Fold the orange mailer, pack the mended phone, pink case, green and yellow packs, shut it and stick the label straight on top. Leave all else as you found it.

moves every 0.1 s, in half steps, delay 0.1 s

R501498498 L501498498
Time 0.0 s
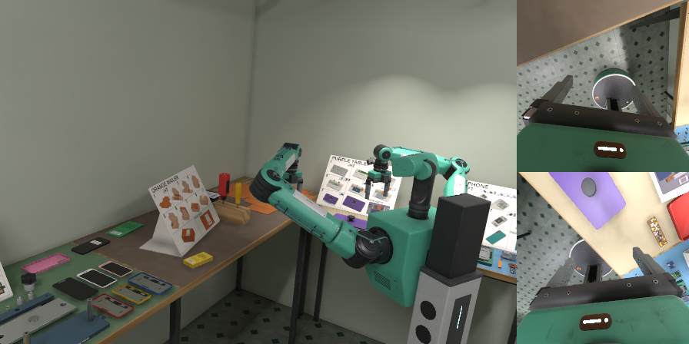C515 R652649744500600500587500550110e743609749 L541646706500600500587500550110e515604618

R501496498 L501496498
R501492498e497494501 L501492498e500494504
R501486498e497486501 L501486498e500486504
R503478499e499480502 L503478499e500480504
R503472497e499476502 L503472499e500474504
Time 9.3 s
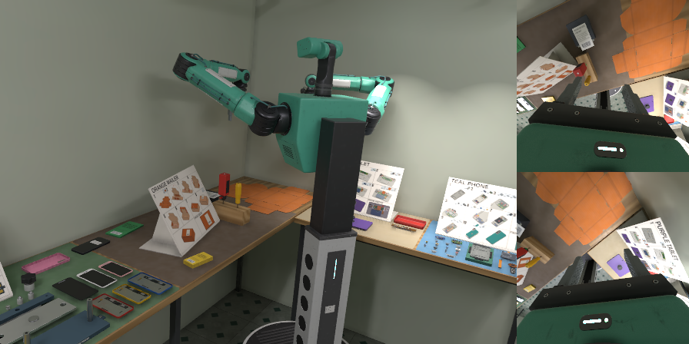C515 R571584840499600503585499552069e663527823 L483582794499600499585501553068e428513723

R475612565507484503489e466552527 L570612491501484498490e520528570
R473614569506484502500e459552527 L571612493500484500500
R473614569506484502490 L571616493500484500489
R476612568507484503500 L569612494503484499500
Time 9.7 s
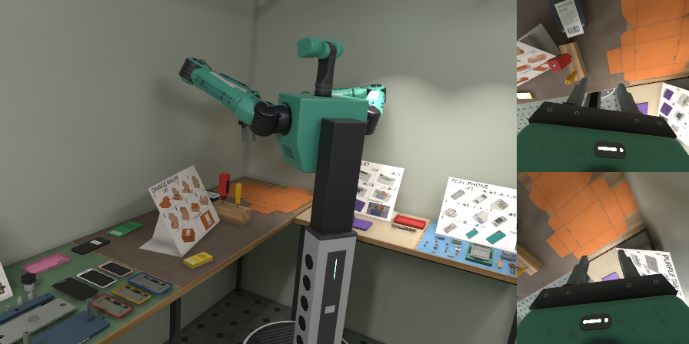C515 R565609855497600507578498562047e655538829 L499607793499600499577501563047e434520740

R475612565507484505489 L569610493503484499489
R475612565507484505500e448560518 L571612489501484498500e552560587
R474610567507484503489e441560514 L570612491500486500489e557562584
R474610567507484503500e439568513 L567612494502486501500e556572576
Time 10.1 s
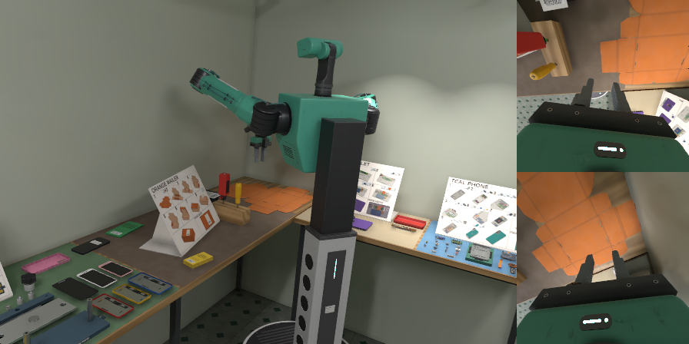C515 R560634870494599510570497571026e645551833 L514633791500600499569501572025e445532758

R474614567506484502489e436576510 L569614494503484499490e562584571
R474612567506484502500e429582505 L569612493501484498500e563590563
R472612566507484503493e423586498 L569612493500484500492e564596557
R472612566507484503500e414590490 L569614493502484501500e553624534
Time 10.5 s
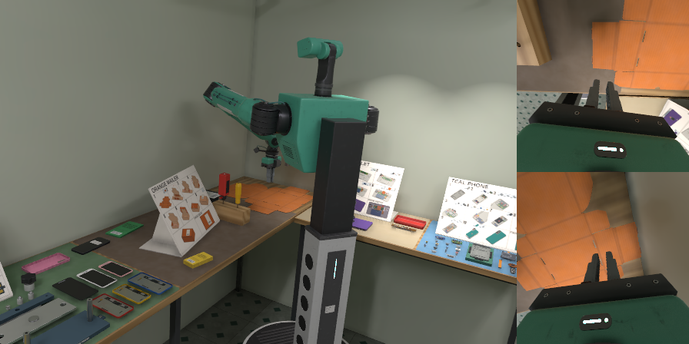C515 R555659886492599512561496579004e630568834 L529658790500600499560501580004e459551772

R474610563507486503495e405594480 L565612493503486499495e541636516
R481600542506490502500e414590473 L545600494503490499500e523632496
R489584522506494502500e430576471 L525582497503494499500e516604491
R495546507 L508546497502496501500
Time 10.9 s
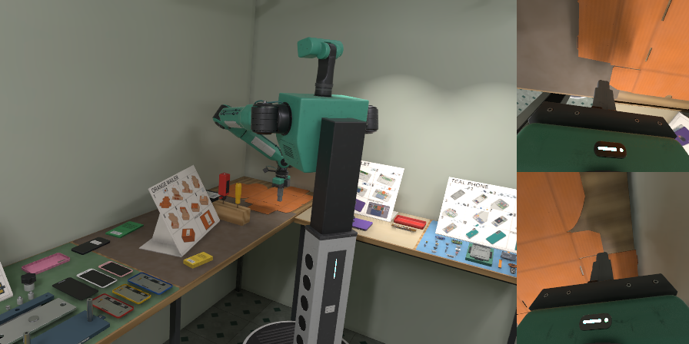C515 R551682897489598513553494585000e614586830 L542682789500600500552500585000e466577773

hold
R501498498 L501498498
hold
L498500499
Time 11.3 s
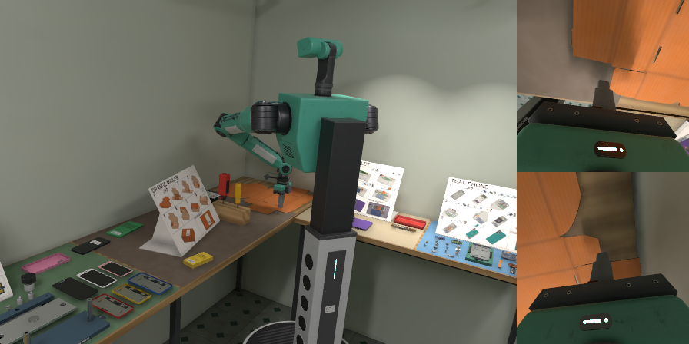C515 R550686898489598515553493585000e612587829 L542685789500600500551500586000e467579773

hold
hold
R500494496
R500492494 L498496495
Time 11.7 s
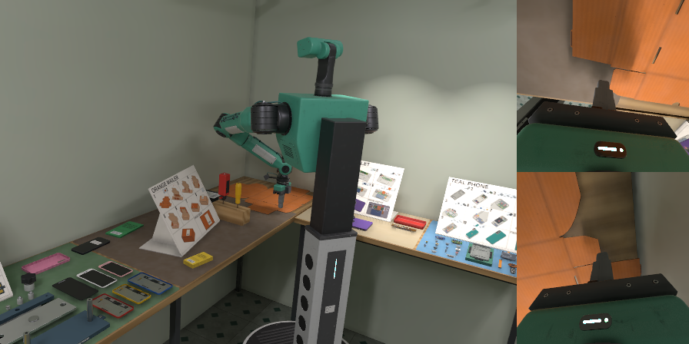C515 R550686898489598515553493585000e612587829 L542686789500600500551500586000e467579773

hold
L499498497
hold
hold
R507520509504498501500 L494524504
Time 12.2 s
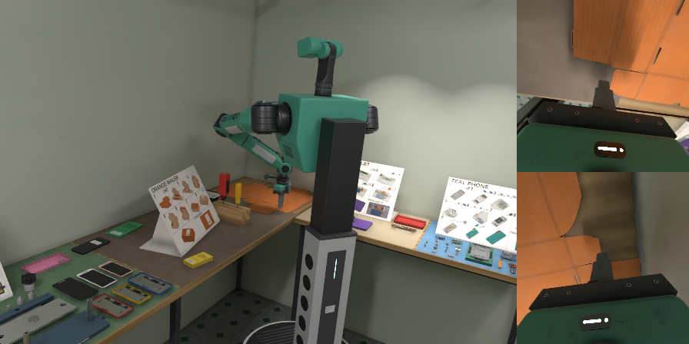C515 R550685898489598515553493585000e613587829 L542685789500600500551500586000e467579773

R512542520505498504500 L490548509499500497500
R510540513503500503500 L492544505
R504526501 L496528500e500530489
R501510496 L499512497
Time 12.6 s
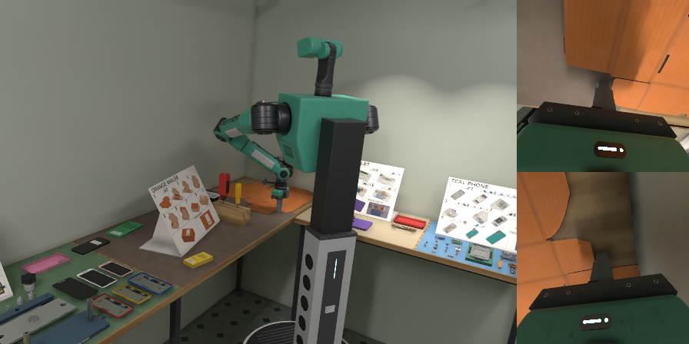C515 R552693902486598517552492585000e609593826 L540694791501600499551500586000e467585771

hold
L499510497500500500500
hold
R500502494
R502502488 L497506503
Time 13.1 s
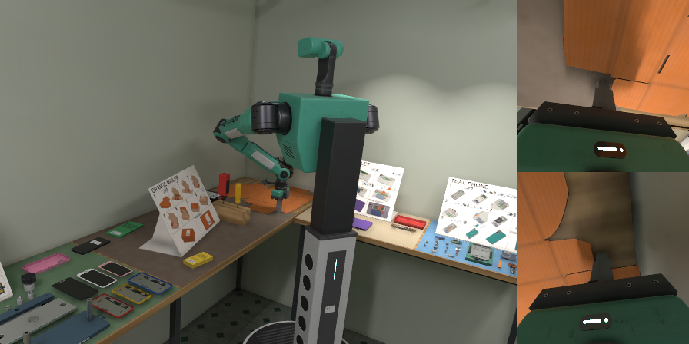C515 R552693901486597518552492585000e607595825 L540694791500600500551500586000e467586771

R507502481 L493504508
R510502480 L489504513500498500500
R511502483 L488504515
R510502485499502497500 L480504512502502501500
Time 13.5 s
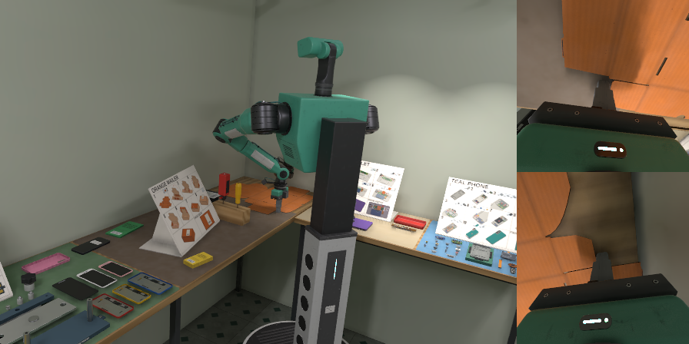C515 R553693900486597518552492585000e611593826 L540693792501600499551500586000e466586770

R510502487499506497500 L470504506502506501500
R511502483498512499500 L458504497502512501500
R516502476498516499500 L449504493502516501500
R520502471499520497500 L438504495500520500500
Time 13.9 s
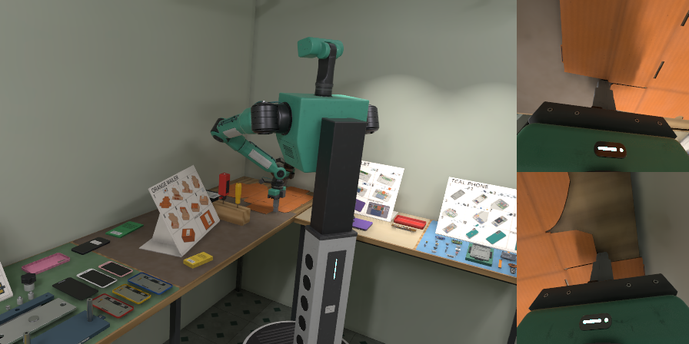C515 R554693898487597519556492582000e615592828 L535693793501600500555500583000e463585769

R519502469499522497500e516486508 L433504495499522502500e455500467
R519502467498524499500e516484508 L426504502501524503500e453500467
R518502464498524499500 L424504503501524503500
R494498504500494500500 L506500500501502498510
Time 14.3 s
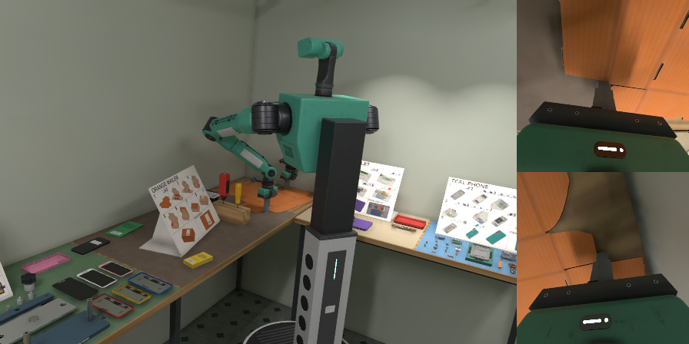C515 R559693892491597522571491570000e623587830 L523693792501600499566500575000e454583764

L506498502501500498505
hold
L500498500502500501500
hold
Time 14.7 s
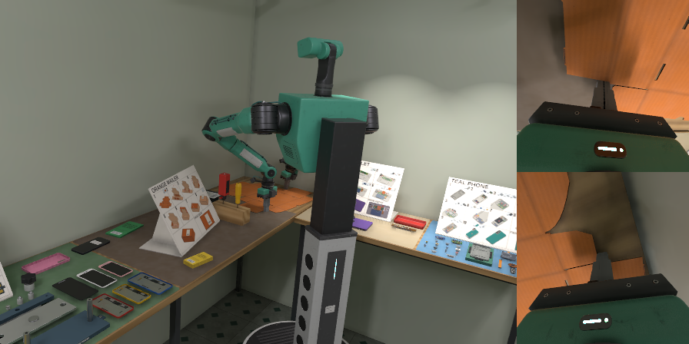C515 R558693894490597521567491573000e621588829 L524693793501600499566500575000e454583764

L503498497
R500498496498498499500 L507498498502498501500
R501498496498496499500 L511498500501496503500
R501498496498496499500 L507498503
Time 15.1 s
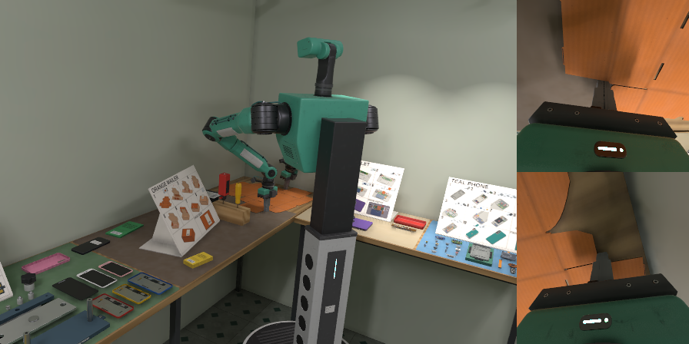C515 R558693894490597521567491574000e621588829 L524693792501600500566500575000e455584764

L502498507
R501498492500504500500 L492498505502502501500
R503498486500508500500 L481498505503506499500
R505498481500510500500 L473498504503510499500
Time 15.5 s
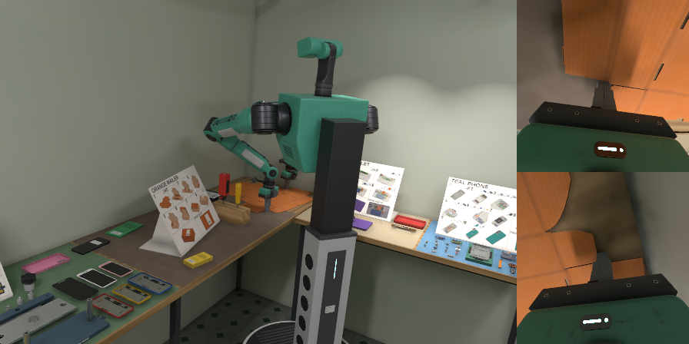C515 R558693894490597521567491574000e621588830 L524694793500600500566501575000e454583764

R506498479498510499500 L466498506502512501500
R506498479497512501500 L466498506502512501500
R506498479497512501500 L467498509503512499500
R507498477498512499500 L469498509503512499500e479500483
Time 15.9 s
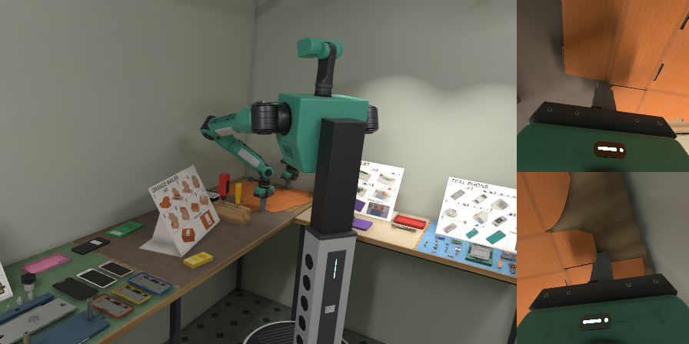C515 R560693892492597521572491569000e623587830 L518694793499600500571501570000e452582763

R507498477498512499500 L467498509503512499500e475510475
R505498476497512501500 L467498509503512499500e478506479
R505498476497514501500 L469498509502514501500
R507498477499514502500 L470498512502514501500
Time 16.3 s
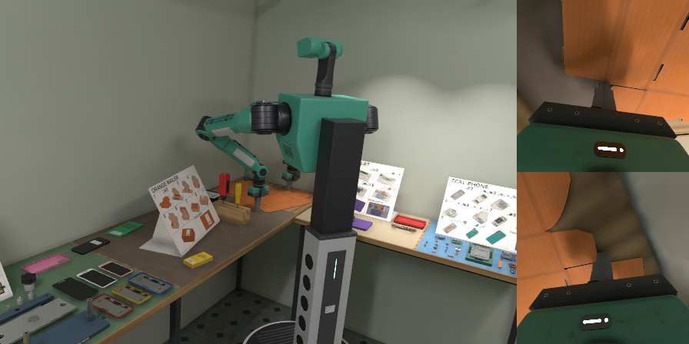C515 R562693889494597522578491562000e626585831 L511693795500600500577500563000e446582758

R505498476499512502500 L470498512503512499500
R505498476497512501500 L469498514503512499500
R503498475498512499500 L472498513503512499500
R503498475498512499500 L473498515503512499500
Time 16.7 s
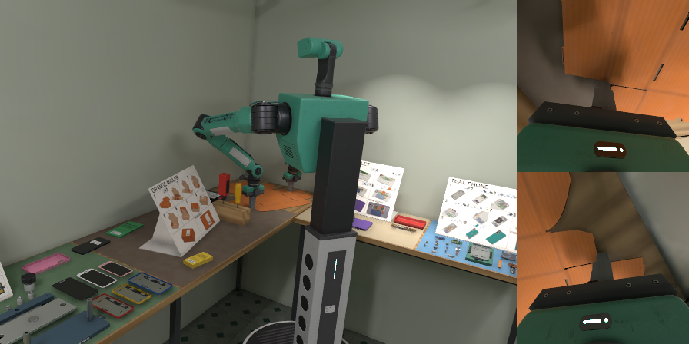C515 R564693885496597523585491553000e629584831 L503693797500600499584500555000e443580756

R503498475497512501500e499494502 L473498515503514499500
R503498475497512501500 L472498517503514499500
R501498475497512501500 L472498517503512499500
R501498475499512502500 L476498518503512499500
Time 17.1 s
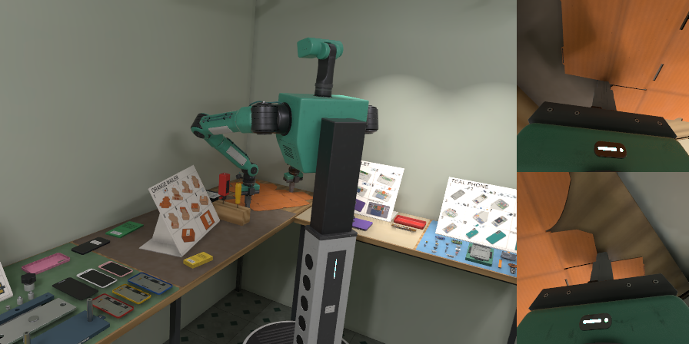C515 R566693881499597523589490545000e630582831 L497693799500600499589500546000e441579755

R502498473499512502500 L476498518503512499500e495506492
R502498473497512501500 L476498518503514499500e489514483
R501498475497512501500 L478498519503514499500e494512489
R499498474497512503500 L479498520503512499500
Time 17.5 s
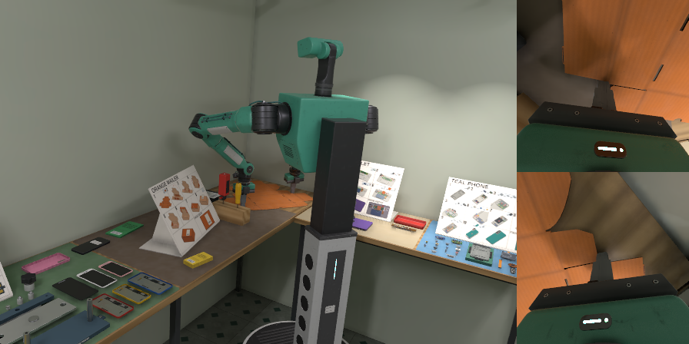C515 R567693878501597523592490537000e631581831 L491694802500600499592501539000e439580753

R501498477499512504500 L481498522503512499500
R499498480499508502500 L486498518503510499500
R499496485497506501500 L492496514503508499500
R498492493491502501500 L497486503
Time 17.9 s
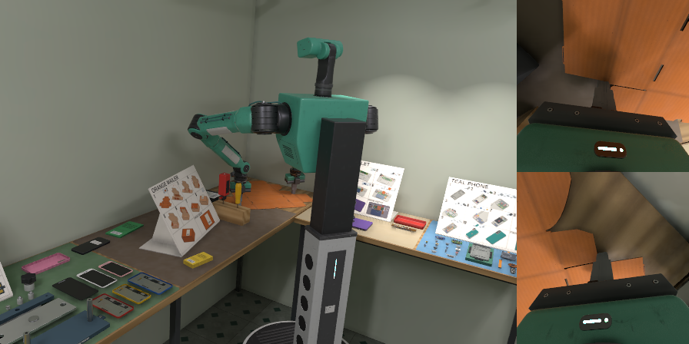C515 R569693875503597523595490529000e633581831 L486693806499600499595501531000e439580752

R499486504482500502500 L497476503
R499488519471500504500 L484472535
R497492525466498506500 L469474574
R498496516477498504500 L463484601e538508536
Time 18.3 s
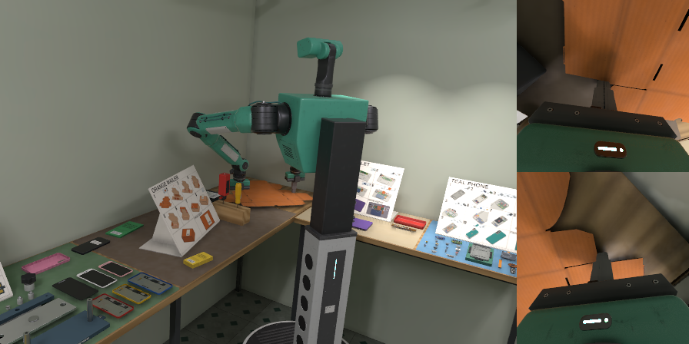C515 R568692877501600507596497529000e630584831 L483689812500600500596500529000e439578753

L462494614e554520544
L464496621502500501500e570534551
R501496496500500500500 L465498613e584542554
L470510594e593548549
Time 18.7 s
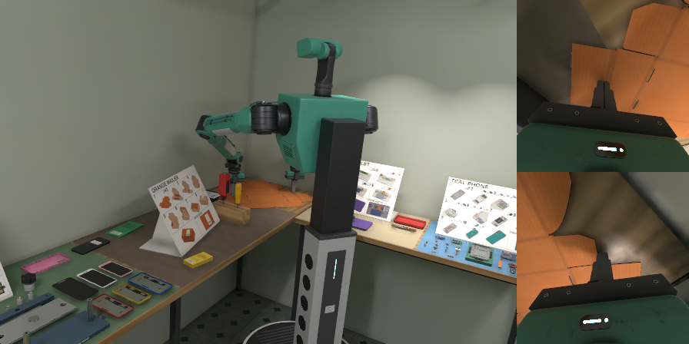C515 R568692879500600500595500530000e630585831 L475688837500600499596500529000e453584763

L477522577e605558545
R501506498 L487528544e591552531
R501516496 L494524515e561536513
R500514496 L497516497
